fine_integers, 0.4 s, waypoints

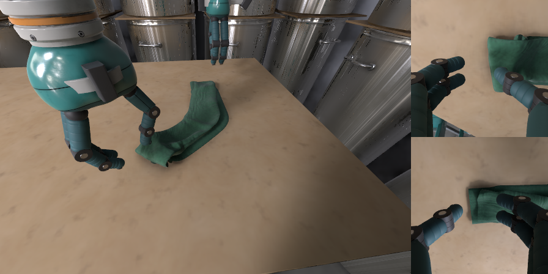R 510 -399 891, -1 0 -100, -85 53 1, 40, tips 0 -29 145, 12 28 146, -12 28 147. L 366 -71 857, 0 -1 -100, 8 -100 1, 35, tips 0 27 146, 12 -26 147, -12 -25 147. Base. Head -42 45. Camera 169 -54 1036, 53 -47 -71, -67 -74 0
50958,-39895,89147,15139,-27423,-58,3993,0,-2893,14525,1152,2791,14639,-1151,2830,14655,36647,-7057,85685,31330,1201,41,3484,0,2658,14555,1151,-2553,14686,-1152,-2518,14672,0,0,0,-7309,7847

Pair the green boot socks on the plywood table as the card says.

50974,-39903,89167,15141,-27424,-58,3926,0,-2889,14531,1152,2796,14629,-1151,2764,14698,36979,-11787,88391,31321,1200,47,3446,0,2680,14560,1151,-2542,14692,-1152,-2526,14695,-6,0,0,-7282,7849
